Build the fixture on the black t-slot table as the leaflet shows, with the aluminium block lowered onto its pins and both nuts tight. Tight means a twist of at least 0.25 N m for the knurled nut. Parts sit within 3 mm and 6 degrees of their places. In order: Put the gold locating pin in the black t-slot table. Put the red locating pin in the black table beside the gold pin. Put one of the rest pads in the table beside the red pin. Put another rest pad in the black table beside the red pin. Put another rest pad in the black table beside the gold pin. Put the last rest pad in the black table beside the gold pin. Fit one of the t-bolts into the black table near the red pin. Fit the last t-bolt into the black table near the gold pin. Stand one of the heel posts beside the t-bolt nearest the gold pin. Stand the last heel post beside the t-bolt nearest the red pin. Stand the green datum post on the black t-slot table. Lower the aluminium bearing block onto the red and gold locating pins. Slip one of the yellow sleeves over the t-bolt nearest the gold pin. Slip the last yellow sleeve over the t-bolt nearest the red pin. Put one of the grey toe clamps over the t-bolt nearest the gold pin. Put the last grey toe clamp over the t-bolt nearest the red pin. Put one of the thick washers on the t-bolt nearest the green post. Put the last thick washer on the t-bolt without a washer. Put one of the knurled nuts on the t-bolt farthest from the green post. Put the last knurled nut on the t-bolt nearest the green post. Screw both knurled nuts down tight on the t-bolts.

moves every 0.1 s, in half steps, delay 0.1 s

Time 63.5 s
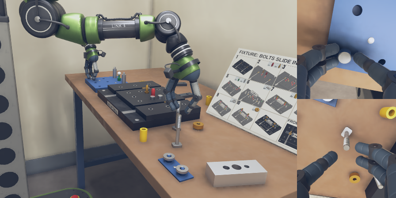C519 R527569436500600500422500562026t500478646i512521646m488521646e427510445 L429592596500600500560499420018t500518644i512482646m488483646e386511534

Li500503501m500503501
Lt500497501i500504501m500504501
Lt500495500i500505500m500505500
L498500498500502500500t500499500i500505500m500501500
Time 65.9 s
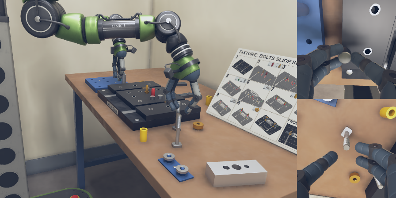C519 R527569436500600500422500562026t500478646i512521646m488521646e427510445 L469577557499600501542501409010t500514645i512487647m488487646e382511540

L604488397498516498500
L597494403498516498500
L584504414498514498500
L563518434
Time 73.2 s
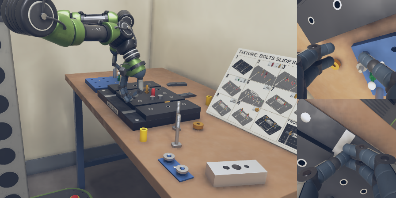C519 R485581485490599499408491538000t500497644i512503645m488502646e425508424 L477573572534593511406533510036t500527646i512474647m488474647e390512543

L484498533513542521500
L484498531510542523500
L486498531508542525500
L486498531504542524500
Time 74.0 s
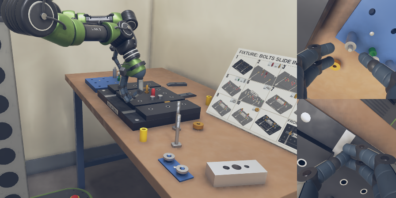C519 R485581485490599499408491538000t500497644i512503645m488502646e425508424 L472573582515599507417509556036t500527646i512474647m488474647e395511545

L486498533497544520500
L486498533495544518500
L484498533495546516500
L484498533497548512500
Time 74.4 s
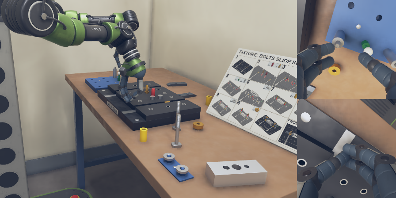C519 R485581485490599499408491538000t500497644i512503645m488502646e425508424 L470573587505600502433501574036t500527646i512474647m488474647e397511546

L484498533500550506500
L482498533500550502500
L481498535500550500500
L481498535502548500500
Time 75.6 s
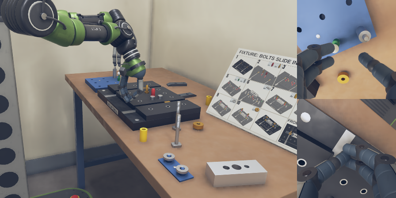C519 R485581485490599499408491538000t500497644i512503645m488502646e425508424 L462572604500600499510501600036t500527646i512474647m488474647e387511542

L484498533502546500500
L484502529500542500500
L488502521500530500500
hold
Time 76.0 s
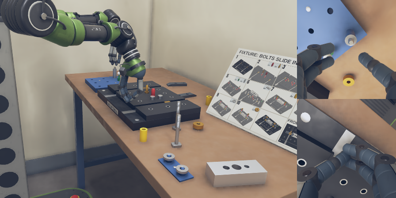C519 R485581485490599499408491538000t500497644i512503645m488502646e425508424 L459572610500600500536500593036t500527646i512474647m488474647e386511540

hold
hold
hold
hold
hold
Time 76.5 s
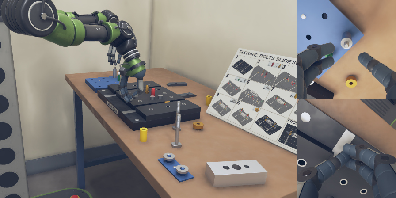C519 R485581485490599499408491538000t500497644i512503645m488502646e425508424 L459573611500600500542500591036t500527646i512474647m488474647e385511540

R500500500
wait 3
L496504504500508498500
L495510508500512498500
L493510508500512500500
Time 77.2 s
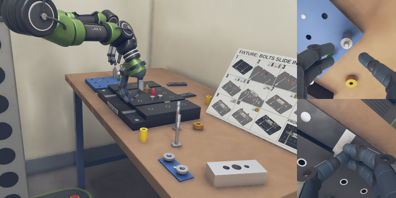C519 R485581485490599499408491538000t500497644i512503645m488502646e425508424 L459573611500600500543500590036t500527646i512474647m488474647e385511540

hold
L498500502
hold
hold
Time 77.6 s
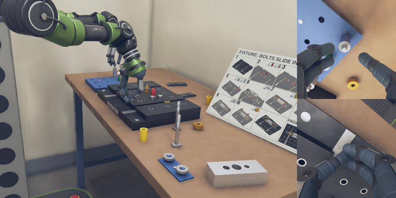C519 R485581485490599499408491538000t500497644i512503645m488502646e425508424 L458574612500600500547500588036t500527646i512474647m488474647e386511539

R519494493500502498500t500507496i500495497m500494497
R539490487500504498500t500497499i500504499m500504499
R568482479500506496500t500485502i500514501m500515501
R586478468500510496500t500481502i500517502m500518501
R603472455498512494500
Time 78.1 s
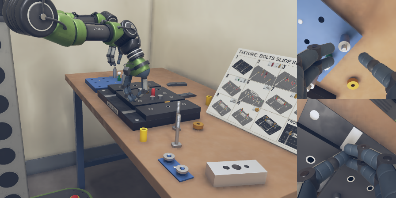C519 R490580484490600499409491540000t500493643i512507645m488507645e425508426 L458574612500600500547500588036t500527646i512474647m488474647e386511540

R608468444498514494500
R605466429498514494500
R600464417499516492500
R589464404499516492500
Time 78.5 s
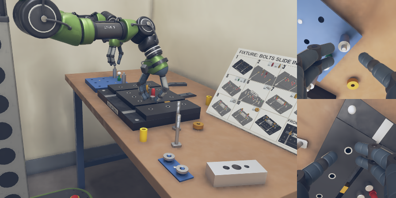C519 R505576477492600500411493545025t500478645i512520647m488521646e426510435 L458574612500600500547500588036t500527646i512474647m488474647e386511539

R578462393499516492500
R562464384499516492500
R549466377499516492500
R535476378499514492500
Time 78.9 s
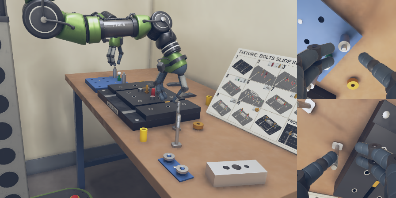C519 R521570460496600501416496554027t500477645i512521647m488521646e427510441 L458574612500600500547500588036t500527646i512474647m488474647e386511539

R522484383498514494500
R513500405498510496500
R507512430498508496500
R501516460
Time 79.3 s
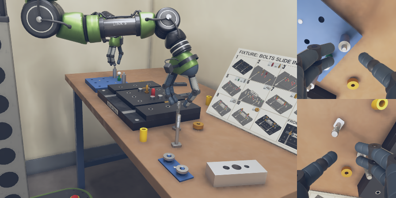C519 R526567442499600501420499560027t500477645i512521647m488521646e427510444 L458574612500600500547500588036t500527646i512474647m488474647e386511539

hold
hold
hold
hold
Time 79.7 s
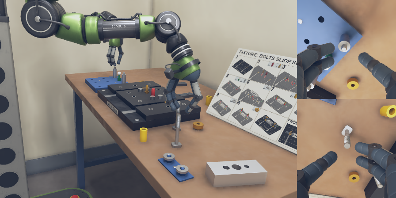C519 R527569437501600500421500562027t500477645i512521647m488521646e426510445 L458574612500600500547500588036t500527646i512474647m488474647e386511540

hold
R498518500t500501500i500499500
R496538500t500504499i500496499m500497499
R496564500500500502500t500503500i500496500m500497500
R496580500t500503499i500497499
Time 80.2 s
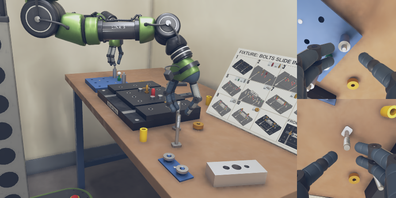C519 R527571437500600500421500562025t500478645i512520647m488521646e426510445 L458574612500600500547500588036t500527646i512474647m488474647e386511539

R498588500t500507498i500494498m500494499
R496586500t500501500i500499500m500499500
R498570500t500504499i500496499m500497499
R498554498t500498502i500502501m500501501
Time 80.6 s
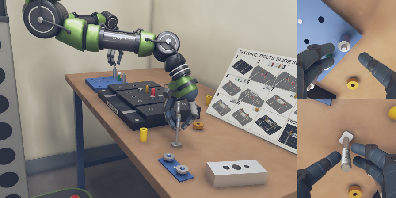C519 R526585437499600500421499562014t500484644i512515645m488516646e429511445 L458574612500600500547500588036t500527646i512474647m488474647e386511539

R498532498t500502500i500498500m500497500
Rt500498501i500502501m500501501
R498504500i500502501
hold
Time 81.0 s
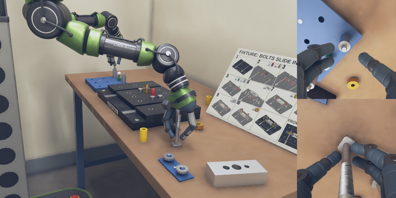C519 R526592437499600500421500562014t500484645i512515646m488515646e430511445 L458574612500600500547500588036t500527646i512474647m488474647e386511539

hold
hold
Rt500504500i500495500m500495500
hold
Ri500494500m500495500
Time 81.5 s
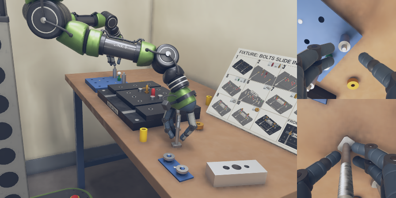C519 R526592437500600500421500562014t500484645i512515647m488515647e430511445 L458574612500600500547500588036t500527646i512474647m488474647e386511539

Rt500504501i500494500m500494500
Rt500504501i500494500m500495500
Rt500505500i500500499m500494500
Rt500502499i500497499m500499500
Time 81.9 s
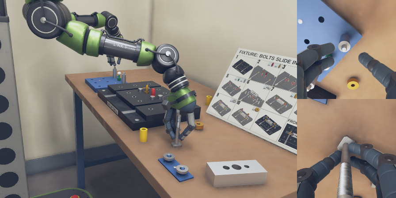C519 R526592437500600500421500562005t500488646i512511648m488509647e430511445 L458574612500600500547500588036t500527646i512474647m488474647e386511539

Rt500506497i500493497m500496498
Rt500510494i500488495m500493496
Rt500514493i500486494m500491495
Rt500512494i500486494
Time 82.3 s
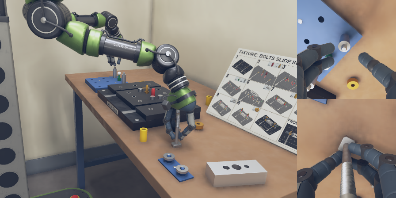C519 R526592437500600500421500562001t500490645i512511647m488504645e430511445 L458574612500600500547500588036t500527646i512474647m488474647e386511540

Rt500510496i500485494
R498494498m500498499
R498484500
R498474500
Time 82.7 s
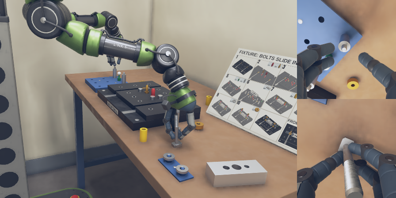C519 R526592437500600500421500562000t500491644i512511647m488500643e430511445 L458574612500600500547500588036t500527646i512474647m488474647e386511539

R498468500
R498474500
R498482500
hold
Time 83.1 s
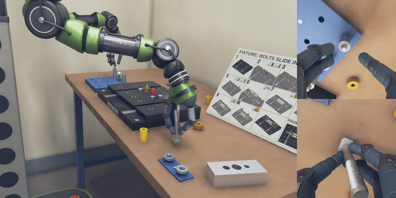C519 R526587437500600500421500562000t500491644i512511647m488501643e429511445 L458574612500600500547500588036t500527646i512474647m488474647e386511539

hold
hold
R494484504
R487470513
R470458534500498502500t500509496i500484493
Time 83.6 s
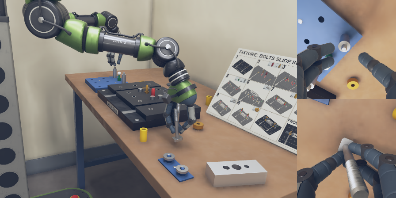C519 R526586437500600500421500562000t500491644i512511647m488501643e428511445 L458574612500600500547500588036t500527646i512474647m488474647e386511539

R452454557500498504500
R432458577500496506500
R421464591499496508500
R415472598499496510500
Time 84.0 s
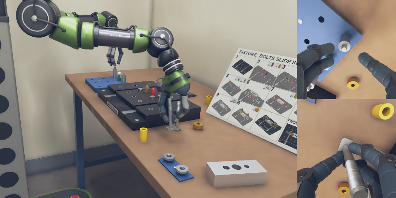C519 R520580444498600500421499561000t500491644i512511647m488501643e423510443 L458574612500600500547500588036t500527646i512474647m488474647e386511539

R413476602501496510500
R412478604501496510500
R412478604501496510500
R412480604501496510500
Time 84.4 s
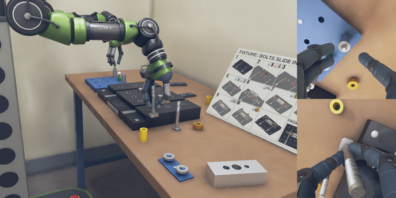C519 R506576461494600499419496559000t500491644i512511647m488501643e418508435 L458574612500600500547500588036t500527646i512474647m488474647e386511540

R412488604501496510500
R419508594501498510500t500509497i500483492
R430528581501498508500
R450544557
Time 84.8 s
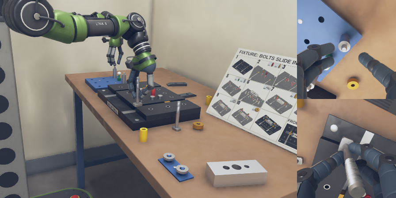C519 R493574477489599499418492557000t500491644i512511647m488501643e423508428 L458574612500600500547500588036t500527646i512474647m488474647e386511540

R470548534
R487536515502500504500
hold
hold
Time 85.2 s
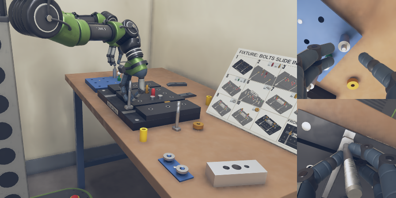C519 R486581484487599499418490557000t500491645i512511647m488501643e427509428 L458574612500600500547500588036t500527646i512474647m488474647e386511540

hold
hold
R496502498500500494500
R494506498501502488500
